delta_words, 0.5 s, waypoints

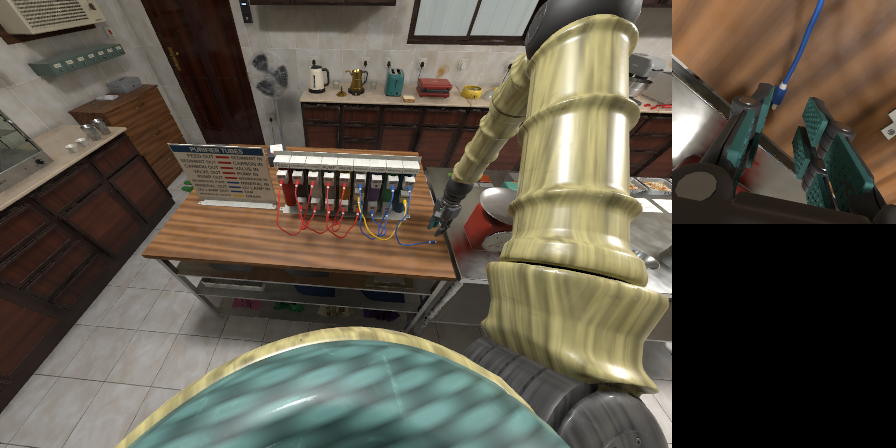R 429 718 625, 0 100 0, -43 0 90, 30. Base. Head -17 48. Camera 826, 0 74 67, 100 0 0

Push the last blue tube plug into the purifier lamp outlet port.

R left 1 down 9 tipaway 0 B500500500
